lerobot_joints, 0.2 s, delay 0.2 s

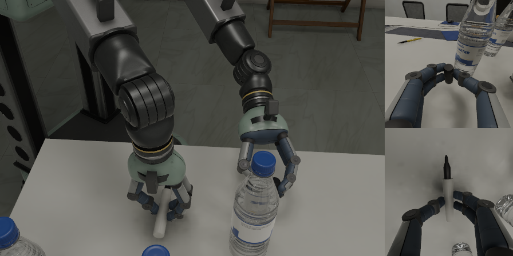R joints 27 75 167 3 -75 -53, 564 -415 34, 3 5 -100, 90 42 5, 12, tips 0 -15 145, 12 14 146, -12 14 146. L joints -29 66 239 95 -23 -15, 716 -302 74, 56 -75 -34, -80 -60 0, 9, tips 0 14 144, 12 -12 146, -12 -13 147. Torso joints 683. Camera 830 -766 624, -38 63 -68, 85 52 1
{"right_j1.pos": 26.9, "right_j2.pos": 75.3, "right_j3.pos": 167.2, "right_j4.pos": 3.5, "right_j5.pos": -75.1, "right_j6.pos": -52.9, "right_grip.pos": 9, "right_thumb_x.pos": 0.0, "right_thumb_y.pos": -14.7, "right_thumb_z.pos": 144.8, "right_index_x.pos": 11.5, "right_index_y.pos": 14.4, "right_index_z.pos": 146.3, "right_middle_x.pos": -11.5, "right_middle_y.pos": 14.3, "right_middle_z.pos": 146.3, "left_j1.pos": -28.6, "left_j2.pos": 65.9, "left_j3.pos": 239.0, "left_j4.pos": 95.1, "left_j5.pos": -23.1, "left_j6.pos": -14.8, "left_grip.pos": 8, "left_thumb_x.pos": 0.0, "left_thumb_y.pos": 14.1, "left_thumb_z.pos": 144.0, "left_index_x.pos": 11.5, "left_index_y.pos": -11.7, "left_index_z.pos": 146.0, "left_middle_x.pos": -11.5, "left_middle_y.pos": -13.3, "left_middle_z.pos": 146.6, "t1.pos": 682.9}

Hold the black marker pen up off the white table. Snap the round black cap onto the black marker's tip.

{"right_j1.pos": 32.2, "right_j2.pos": 77.0, "right_j3.pos": 166.1, "right_j4.pos": 18.0, "right_j5.pos": -79.6, "right_j6.pos": -48.2, "right_grip.pos": 0, "right_thumb_x.pos": 0.0, "right_thumb_y.pos": 9.3, "right_thumb_z.pos": 132.0, "right_index_x.pos": 11.5, "right_index_y.pos": -5.5, "right_index_z.pos": 137.2, "right_middle_x.pos": -11.5, "right_middle_y.pos": -5.5, "right_middle_z.pos": 137.2, "left_j1.pos": -29.0, "left_j2.pos": 71.4, "left_j3.pos": 188.0, "left_j4.pos": 80.1, "left_j5.pos": -22.7, "left_j6.pos": 0.8, "left_grip.pos": 0, "left_thumb_x.pos": 0.0, "left_thumb_y.pos": -8.3, "left_thumb_z.pos": 132.3, "left_index_x.pos": 11.5, "left_index_y.pos": 6.7, "left_index_z.pos": 137.1, "left_middle_x.pos": -11.5, "left_middle_y.pos": 7.2, "left_middle_z.pos": 136.9, "t1.pos": 682.9}
